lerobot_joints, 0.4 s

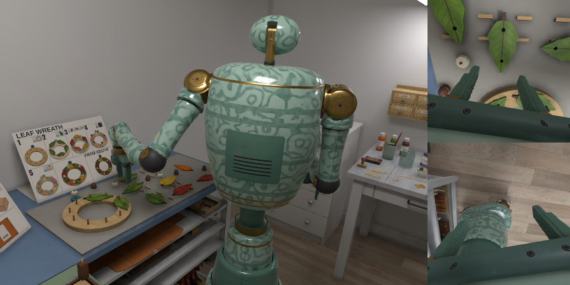R joints 5 3 -12 95 43 -118 52, 362 -196 789, 0 0 -100, 0 -100 0, 110. L joints -37 15 63 109 86 -118 -41, 51 567 882, 6 -3 -100, -55 -84 -1, 65. Torso joints 428. Base. Camera -1131 -106 1530, 92 22 -33, 25 -97 6
{"right_j1.pos": 4.9, "right_j2.pos": 3.5, "right_j3.pos": -11.8, "right_j4.pos": 95.0, "right_j5.pos": 43.4, "right_j6.pos": -117.8, "right_j7.pos": 51.8, "right_grip.pos": 100, "left_j1.pos": -37.2, "left_j2.pos": 14.5, "left_j3.pos": 63.4, "left_j4.pos": 109.0, "left_j5.pos": 85.6, "left_j6.pos": -117.8, "left_j7.pos": -41.2, "left_grip.pos": 59, "t1.pos": 428.0, "forward.pos": 0.0, "left.pos": 0.0, "turn_left.pos": 0.0}

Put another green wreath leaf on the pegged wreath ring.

{"right_j1.pos": 4.9, "right_j2.pos": 3.4, "right_j3.pos": -11.7, "right_j4.pos": 95.2, "right_j5.pos": 43.5, "right_j6.pos": -118.1, "right_j7.pos": 51.9, "right_grip.pos": 100, "left_j1.pos": -31.6, "left_j2.pos": 12.0, "left_j3.pos": 58.3, "left_j4.pos": 107.9, "left_j5.pos": 78.8, "left_j6.pos": -114.2, "left_j7.pos": -31.9, "left_grip.pos": 59, "t1.pos": 426.8, "forward.pos": 0.1, "left.pos": -0.1, "turn_left.pos": 0.0}
